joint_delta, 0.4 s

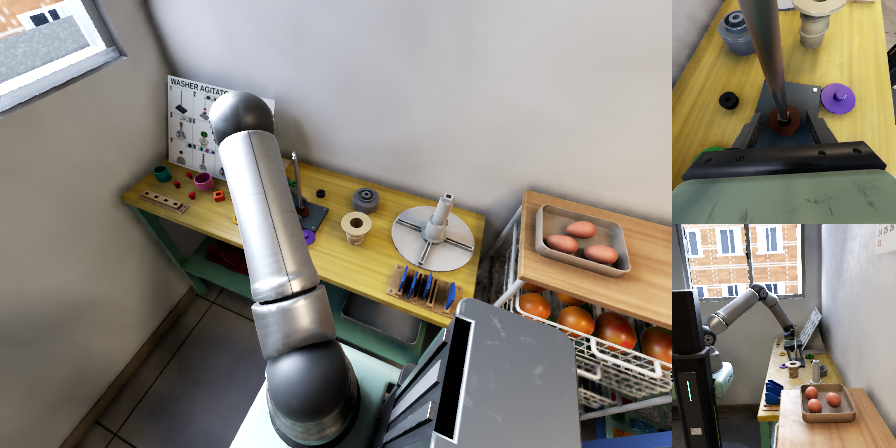R joints 48 55 7 87 -45 74 -31, 312 -443 30, -68 -18 -71, -26 97 0, 63. Torso joints 426. Camera -37 80 712, 25 -58 -77, -92 -40 0

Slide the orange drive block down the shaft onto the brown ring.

R499482501500506513489500
